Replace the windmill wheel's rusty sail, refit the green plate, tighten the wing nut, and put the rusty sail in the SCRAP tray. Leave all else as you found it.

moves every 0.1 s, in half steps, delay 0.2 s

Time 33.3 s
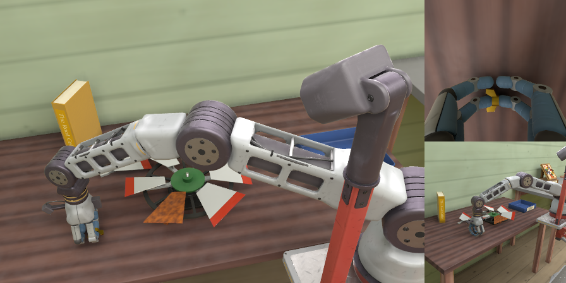C539 R408722424500600500479500598005t518490631i518510631m482511631r482489631e493622406

Rt500490500i500511500m500513499r500488499
Rm500509500r500491500
Ri500504500m500505501r500496501
Rr500499501
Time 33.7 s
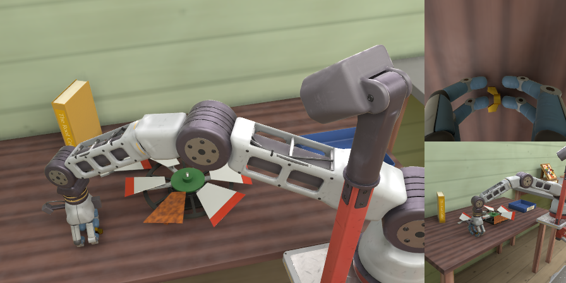C539 R408722424500600500479500598028t518478630i518522631m482522629r482478629e493622406

Rm500500501
R499498502
R499496502
R500486500
R501474498
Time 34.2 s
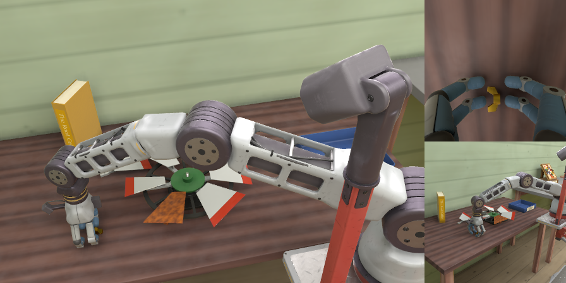C539 R408722425500600500479500598030t518477631i518523631m482523630r482477630e493622406

R510466500
R523464502
R529464503
R530474502
